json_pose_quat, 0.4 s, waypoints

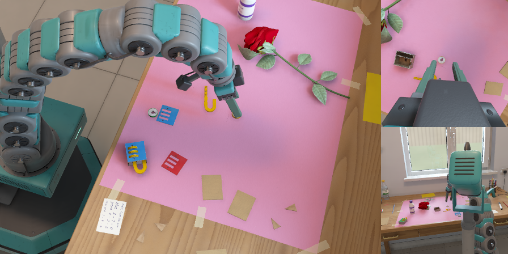R 601 125 67, 31 14 -94, 39 -92 -1, 38. Camera 640 -513 1105, -10 46 -88, 95 30 5
{"arm": {"position": [0.601, 0.125, 0.067], "rotation": [0.038, -0.965, -0.196, -0.171], "gripper": 0.038}}

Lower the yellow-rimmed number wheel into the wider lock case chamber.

{"arm": {"position": [0.609, 0.138, 0.010], "rotation": [0.036, -0.965, -0.197, -0.172], "gripper": 0.035}}
